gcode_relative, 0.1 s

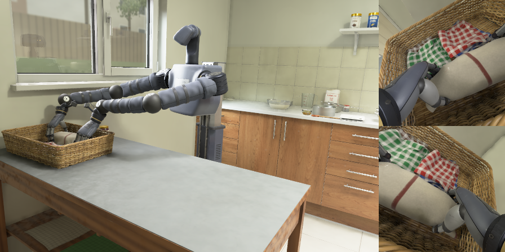R 654 -383 39, -22 10 -97, 92 35 -17, 78, tips 11 1 125, 19 96 124, 4 91 125, -12 87 121, -27 88 109. L 586 -197 39, -6 -30 -95, -92 -35 17, 60, tips 10 -9 124, 20 -87 125, 4 -81 125, -12 -78 122, -27 -80 109. Base. Camera 1057 1263 463, -61 -77 -21, -79 62 4

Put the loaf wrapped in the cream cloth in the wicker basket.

T1 G91 G1 X-0.3 Y0.2 Z-1.3 A0.0 B0.0 C0.0 S62.6
T2 G91 G1 X-0.6 Y-0.1 Z-1.5 A0.0 B0.0 C0.0 S45.2
